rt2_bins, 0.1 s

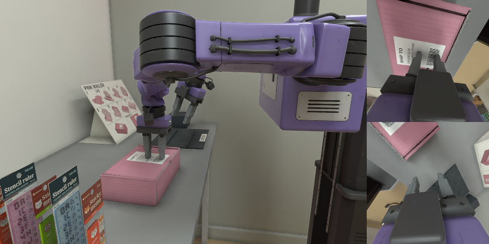R 401 -131 170, 36 -7 -93, 80 -49 35, 50. L 457 32 84, 1 0 -100, -100 9 -1, 34. Base. Camera 267 735 358, 14 -96 -23, -99 -14 -1

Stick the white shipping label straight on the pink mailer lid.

0 128 128 128 128 128 128 120 128 128 128 128 128 128 163 128 128 128
